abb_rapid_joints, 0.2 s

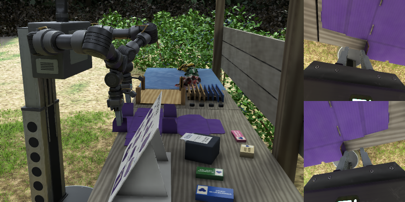R joints 97 30 -120 127 -64 -17 -6, 421 -217 68, 11 1 -99, 14 -99 0, 34. L joints 95 9 -117 129 -70 -17 36, 372 108 67, 10 1 -99, 15 -99 0, 35. Torso joints 786. Base. Camera 862 -1569 562, -20 94 -27, 98 21 1
T_ROB_R: MoveAbsJ [96.8,30.3,-120.4,126.7,-64.2,-17.0,-6.1], vmax, fine, tool0;
T_ROB_R: g_MoveTo 34.4;
T_ROB_L: MoveAbsJ [94.8,8.5,-117.0,128.7,-69.5,-16.9,35.7], vmax, fine, tool0;
T_ROB_L: g_MoveTo 34.9;
Set_torso [786.0];
Set_base [0.0,0.0,0.0];

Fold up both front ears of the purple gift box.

T_ROB_R: MoveAbsJ [95.7,24.7,-119.6,126.1,-64.8,-17.5,-0.8], vmax, fine, tool0;
T_ROB_R: g_MoveTo 34.5;
T_ROB_L: MoveAbsJ [95.2,3.6,-117.7,123.8,-67.3,-15.1,35.6], vmax, fine, tool0;
T_ROB_L: g_MoveTo 35.1;
